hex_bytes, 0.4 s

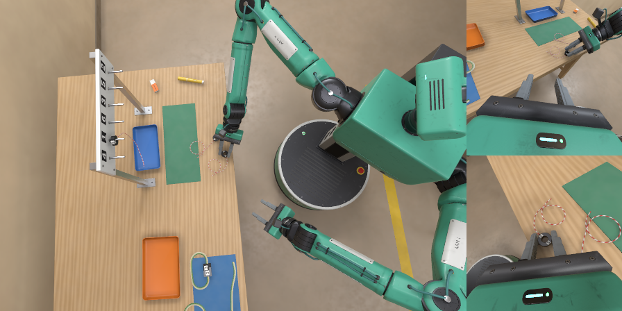R -41 1240 249, -21 69 -69, -96 0 28, 29. L 96 1096 9, -65 61 45, 57 1 82, 46. Camera 1261, 0 98 19, 100 0 0

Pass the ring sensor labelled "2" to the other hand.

9B672E9C37E4801828D398008007FF80080080094F
